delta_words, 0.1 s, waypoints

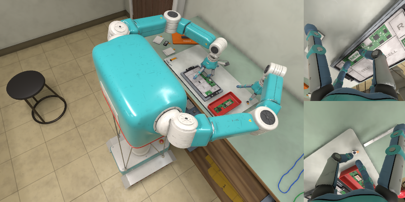R 582 826 537, 2 100 -1, -70 0 -71, 12, tips 0 -13 123, 96 0 108, 0 13 123, -95 0 109. L 353 840 721, -1 100 3, 52 3 -85, 33, tips 0 24 124, 94 0 110, 0 -22 123, -88 0 115. Base. Camera 889, 2 85 52, 100 -3 0

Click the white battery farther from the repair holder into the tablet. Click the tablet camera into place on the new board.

R near 1 tipaway 0 open 1t500500500i499500501m500500500r498500498 L left 5 up 11 away 7 tipaway 0 open 18t500510499i502500498m500488500r496500496 B501500500
